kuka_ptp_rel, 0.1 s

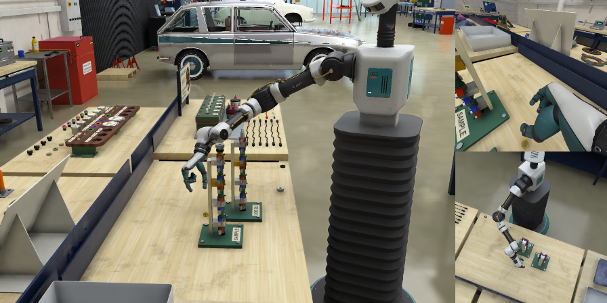R joints -9 62 76 81 -29 23, 424 -599 874, 30 41 -86, 81 -59 0, 27, tips 15 18 124, 15 76 125, 6 43 74, -10 41 66, -22 39 59. Torso joints 411. Base. Camera 1877 212 1587, -86 -40 -32, -42 91 -1

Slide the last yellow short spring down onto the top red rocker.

PTP_REL {A1 0.82, A2 -1.32, A3 -2.68, A4 4.20, A5 -0.86, A6 -7.16}
GRIP(27.2)
